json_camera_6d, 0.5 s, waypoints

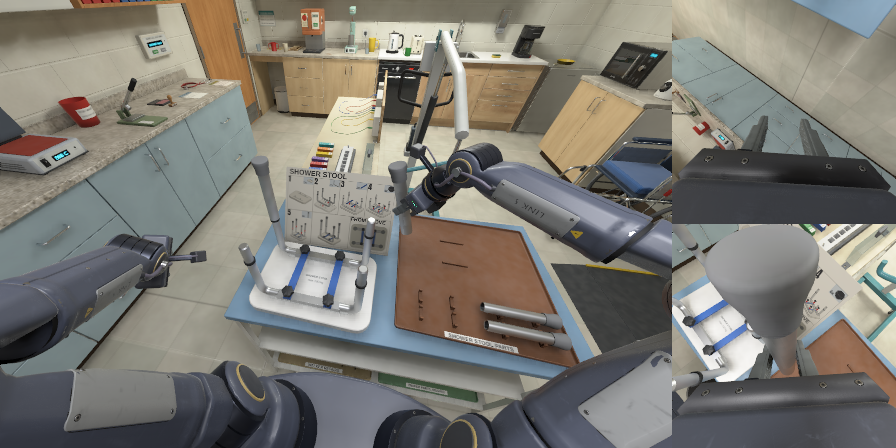R 177 -46 613, -30 26 92, 73 -56 40, 30. L -435 100 585, -42 19 89, 3 98 -20, 45. Base. Camera 728, 0 -70 -71
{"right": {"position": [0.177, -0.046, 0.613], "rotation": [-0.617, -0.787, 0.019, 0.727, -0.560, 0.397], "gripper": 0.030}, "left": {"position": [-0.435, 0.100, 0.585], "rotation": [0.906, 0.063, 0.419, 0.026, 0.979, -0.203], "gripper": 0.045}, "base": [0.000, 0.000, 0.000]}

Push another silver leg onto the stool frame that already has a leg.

{"right": {"position": [0.101, -0.090, 0.579], "rotation": [-0.384, -0.906, -0.182, 0.800, -0.424, 0.425], "gripper": 0.000}, "left": {"position": [-0.435, 0.100, 0.586], "rotation": [0.906, 0.063, 0.418, 0.026, 0.979, -0.203], "gripper": 0.045}, "base": [0.000, 0.000, 0.000]}
